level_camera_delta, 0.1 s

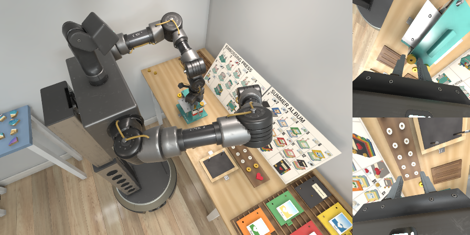R 286 874 482, -1 100 0, -94 -1 -34, 46. L 72 872 642, 0 100 -1, 64 0 77, 31. Base. Camera 1027, -3 84 54, 100 4 0

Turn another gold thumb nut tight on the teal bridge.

R500500500 L500500500499442501483 B500500500
